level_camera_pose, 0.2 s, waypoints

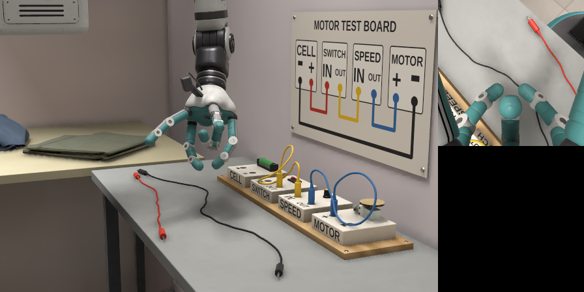R -26 269 1204, -6 84 -53, -19 51 84, 93, tips 0 -125 123, 111 -36 129, 10 15 146, 12 -18 93, -18 -5 147. Base. Camera 383, 0 20 98, 100 1 0
R493567551494584447481551584093t500500500i500500500m500500500r500500500l500500500 B500500500

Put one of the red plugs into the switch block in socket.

R489569548502574432462563568093t500501501l500500499
